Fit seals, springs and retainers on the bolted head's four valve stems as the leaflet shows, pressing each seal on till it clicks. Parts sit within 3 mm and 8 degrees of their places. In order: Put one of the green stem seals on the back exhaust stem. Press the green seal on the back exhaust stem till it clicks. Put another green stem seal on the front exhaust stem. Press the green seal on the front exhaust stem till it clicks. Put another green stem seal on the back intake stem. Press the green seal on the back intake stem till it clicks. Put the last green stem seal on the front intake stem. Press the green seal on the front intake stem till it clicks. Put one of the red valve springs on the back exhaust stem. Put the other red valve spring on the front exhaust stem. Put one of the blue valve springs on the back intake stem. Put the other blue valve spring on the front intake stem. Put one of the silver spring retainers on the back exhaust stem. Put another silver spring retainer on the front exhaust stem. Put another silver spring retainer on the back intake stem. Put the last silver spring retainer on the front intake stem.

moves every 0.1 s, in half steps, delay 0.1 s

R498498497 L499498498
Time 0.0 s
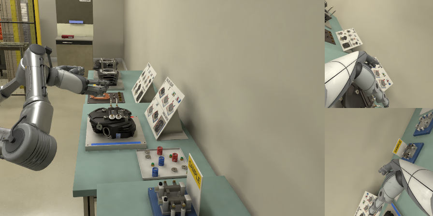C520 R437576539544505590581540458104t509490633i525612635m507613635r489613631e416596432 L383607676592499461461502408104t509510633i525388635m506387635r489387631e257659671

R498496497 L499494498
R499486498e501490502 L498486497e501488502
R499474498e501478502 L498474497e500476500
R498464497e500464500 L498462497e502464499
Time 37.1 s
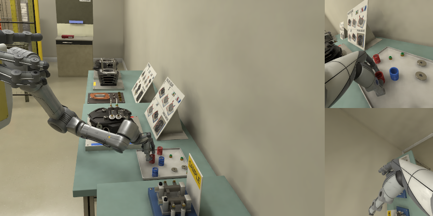C520 R438528406591505540535540415104t509490633i525612635m507613635r489613631e353548337 L495688590534594494475503403013t516469622i518430624m507451569r489454561e387644593

Lt500501500
Lt500501500
Lt500501500i500499500
Lt499503500i499497500
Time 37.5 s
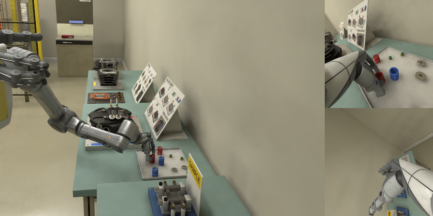C520 R438528406591505540535540415104t509490633i525612635m507613635r489613631e353548337 L495688590534594494475503403015t516471622i518428624m507451569r489454561e387644593

Lt499504500i499496500
Lt500503500m500501503r500501503
Lt500501500m500501507r500501506
Lm500502508r500503507
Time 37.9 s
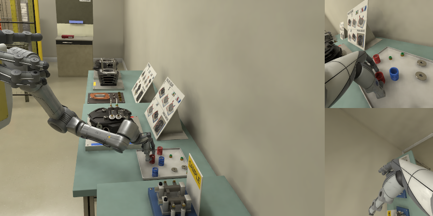C520 R438528406591505540535540415104t509490633i525612635m507613635r489613631e353548337 L495688590534594494475503403020t516474622i517424624m507452569r489454561e387644593

Lm500500506r500501506
Lm500500505r500501505
hold
hold
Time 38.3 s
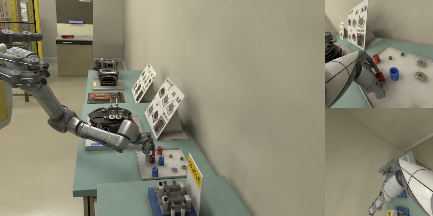C520 R438528406591505540535540415104t509490633i525612635m507613635r489613631e353548337 L495688590534594494475503403020t516474622i517424624m507453578r489457569e387644593

L498484501
L500470500t500498500i500502500
L508460501500498500500t501495500i501506500
L520460503500494500500e533492501
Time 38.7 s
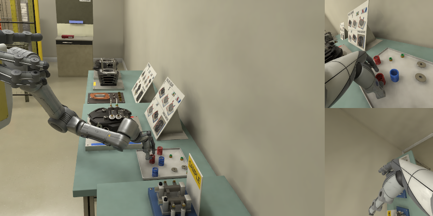C520 R438528406591505540535540415104t509490633i525612635m507613635r489613631e353548337 L495685590534594494475503403020t516474622i517424624m507453580r489457571e387644594

L544464510500486500500t501495500i501505500e559492490
L568470516500478500500t500497499i500504498e585492471
L587482519500472500500t500499500i500501500e605492455
L596490520500468500500t500499500e615486448
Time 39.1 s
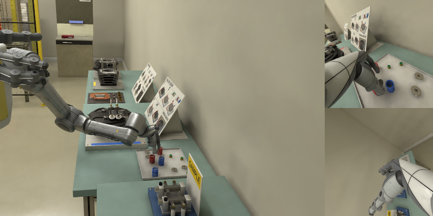C520 R437528406591505540535540415104t509490633i525612635m507613635r489613631e353548337 L504678592534594497484503401011t517468622i518431624m507453580r489457571e398642591

L591500521502470499500e611480446
L582506518502472499500e600474444
L558516513502480499500
L535520507502488499500
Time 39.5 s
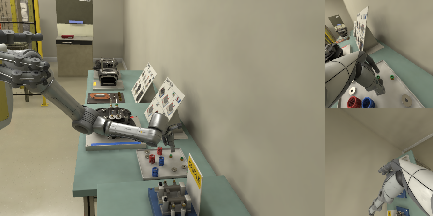C520 R438528406591505540535540415104t509490633i525612635m507613635r489613631e353548337 L523679596534594504505503400010t517468622i518430624m507453580r489457571e419639581

L515520504
L503514500
hold
hold
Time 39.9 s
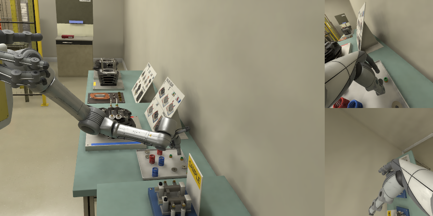C520 R438528406591505540535540415104t509490633i525612635m507613635r489613631e353548337 L528683597534594506510503401010t517467622i518430624m507453580r489457571e425637576

hold
L506508505
L514522510
L517532510
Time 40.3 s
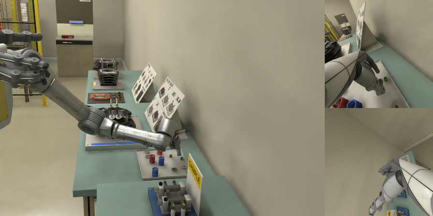C520 R438528406591505540535540415104t509490633i525612635m507613635r489613631e353548337 L529684598534594507510503401010t517467622i518430624m507453580r489457571e426637576

L515536507
L509532506500500500500
L504526502
L500516500
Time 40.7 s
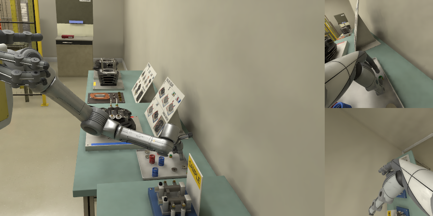C520 R438528406591505540535540415104t509490633i525612635m507613635r489613631e353548337 L532691599534594507510503401010t517467622i518430624m507453580r489457571e429636572

L497510500
hold
hold
Lt500499500i500502499
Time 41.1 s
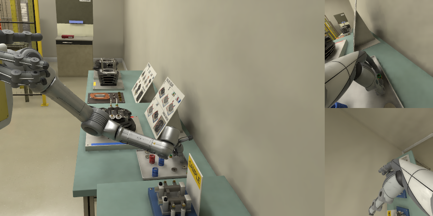C520 R438528406591505540535540415104t509490633i525612635m507613635r489613631e353548337 L533694600534594507510503401010t517467622i518430624m507453580r489457571e430636571

Lt501496500i501506499
hold
Lt501496500
Lt499500500i499500500
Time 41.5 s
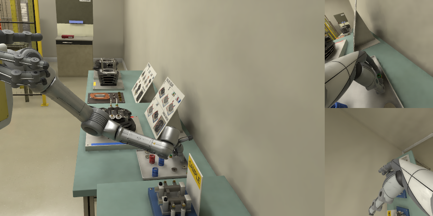C520 R438528406591505540535540415104t509490633i525612635m507613635r489613631e353548337 L533694600534594507510503401005t517464622i519435623m507453580r489457571e430636571

Lt500498499i500502499m500500499r500500499
Lm500500497r500499497
Lr500500497
Lt500498500m500500497r500500497
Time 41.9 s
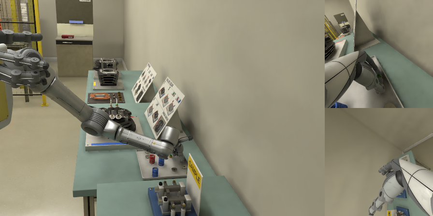C520 R438528406591505540535540415104t509490633i525612635m507613635r489613631e353548337 L533694600534594507510503401004t517464622i519435623m507453578r489456569e430636571

Lm500500497r500499498
hold
L497496500
L497484500
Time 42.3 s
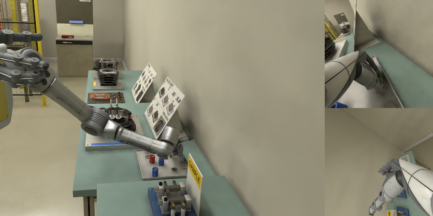C520 R438528406591505540535540415104t509490633i525612635m507613635r489613631e353548337 L533694600534594507510503401004t517464622i519435623m507453575r489455567e430636571

L497466502
L488444511500502500500
L476430522497502500500e478494545
L460424541496504498500
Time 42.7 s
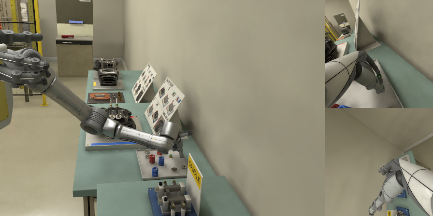C520 R438528406591505540535540416104t509490633i525612635m507613635r489613631e353548337 L531686601534594506509503400004t517464622i519435623m507453574r489455567e428636574

L446424555493508497500
L436430565492510496500
L431436569489512495500
L428442571489512495500e421486576
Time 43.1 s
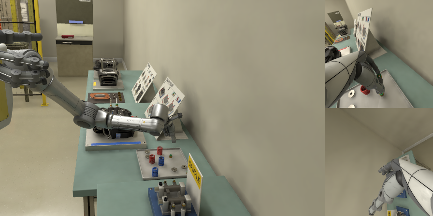C520 R438528406591505540535540415104t509490633i525612635m507613635r489613631e353548337 L521672612537593500504498400004t517464622i519435623m507453574r489455567e417635588

L427442574489512495500e420478574
L426448575489512495500e419478565
L426450575489512495500e420476557
L426454575489512495500e421476551
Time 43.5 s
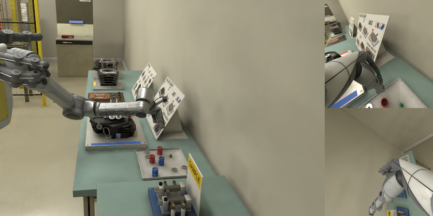C520 R438528406591505540535540416104t509490633i525612635m507613635r489613631e353548337 L506661627539591489495491401004t517464622i519435623m507453574r489455567e399632603

L424456576489512495500e420472547
L421460576489512495500e420472542
L421460576491512494500e422470536
L421462576491512494500e426470531
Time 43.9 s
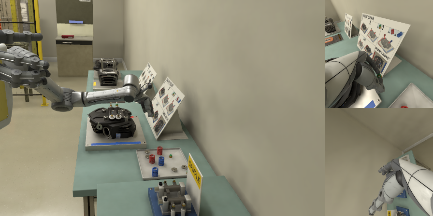C520 R438528406591505540535540416104t509490633i525612635m507613635r489613631e353549337 L491653642541589479486483402004t517464622i519435623m507453574r489455567e382627613

L422462577491512494500e429466528
L420466577489512495500
L420468577489512495500
L418470578492510496500
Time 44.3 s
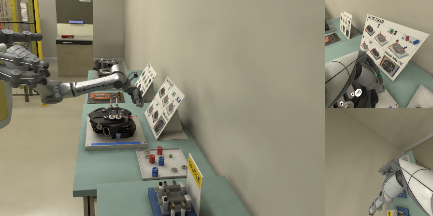C520 R438528406591505540535540416104t509490633i525612635m507613635r489613631e353549337 L475646657542585469477477406004t517464622i519435623m507453574r489455567e367620619

L418472578492510496500
L419474575489512495500
L417476576489512495500
L417480576491512494500
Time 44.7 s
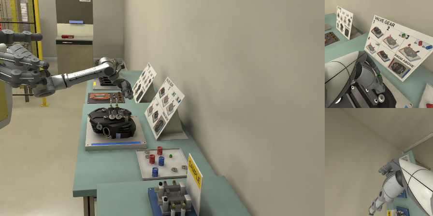C520 R438528406591505540535540416104t509490633i525612635m507613635r489613631e353549337 L459640673542581459468471410004t517464622i519435623m507453574r489455567e356613623

L417484576491512494500
L416488575491510494500
L413496571492510496500
L416510562493510497500
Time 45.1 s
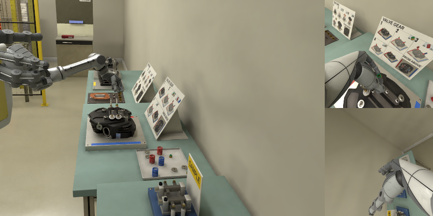C520 R438528406591505540535540416104t509490633i525612635m507613635r489613631e353549337 L442638689542576450459467415004t517464622i519435623m507453574r489455567e352605626

L428524547493508497500
L450534523
L476538500
L490530490
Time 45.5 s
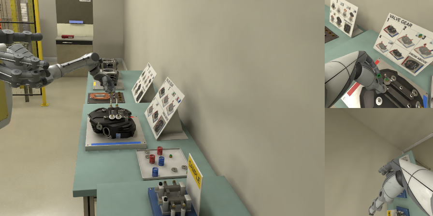C520 R438528406591505540535540415104t509490633i525612635m507613635r489613631e353549337 L430643696540573445454464419004t517464622i519435623m507453574r489455567e352602627

L496518488
hold
hold
L497500500
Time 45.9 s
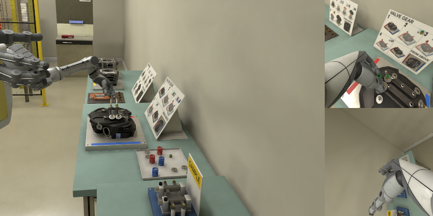C520 R438528406591505540535540415104t509490633i525612635m507613635r489613631e353549337 L429647695540574446455464418004t517464622i519435623m507453574r489455567e351605626

L497500500500502500500t499498499r500500499
hold
hold
hold
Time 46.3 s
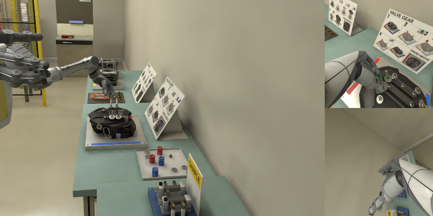C520 R438528406591505540535540415104t509490633i525612635m507613635r489613631e353549337 L429647695540574445454464419003t517464622i519435623m507453574r489455566e351605626

hold
hold
L498500497499500498500
L500504493
L500510490
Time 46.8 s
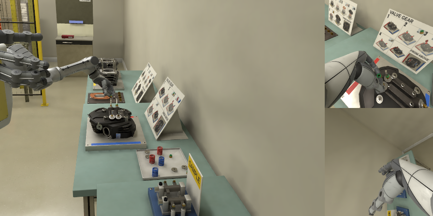C520 R438528406591505540535540415104t509490633i525612635m507613635r489613631e353549337 L429647695540573445454464419003t517463622i519435623m507453574r489455566e351605626

L499512488t499498500
L497514490t499498500
L497510492t499498500
L498506494t499498499i500502500
